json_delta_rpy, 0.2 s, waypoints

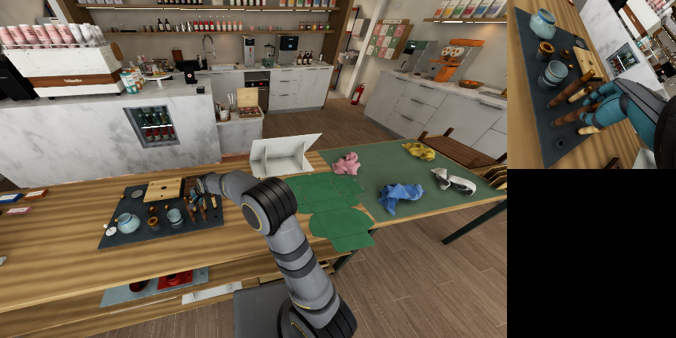R 521 314 966, 0 0 -100, 79 61 0, 11, tips 13 28 104, 20 51 105, 5 52 105. Base. Head -9 41. Camera 23 147 1570, 74 -11 -66, -15 -99 0

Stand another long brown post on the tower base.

{"arm": {"position": {"x": -0.1, "y": 0.0, "z": 4.3}, "rotation": {"roll": 0.1, "pitch": 0.0, "yaw": 0.1}, "grip": 0.00, "thumb": {"thumb_x": 0.1, "thumb_y": 7.0, "thumb_z": -2.0}, "index": {"index_x": -0.8, "index_y": -4.6, "index_z": -1.5}, "middle": {"middle_x": -0.1, "middle_y": -4.0, "middle_z": -1.9}}, "base": {"forward": 0.1, "left": 0.1, "turn_left": 0.0}, "head": {"pan": 0.1, "tilt": 0.0}}
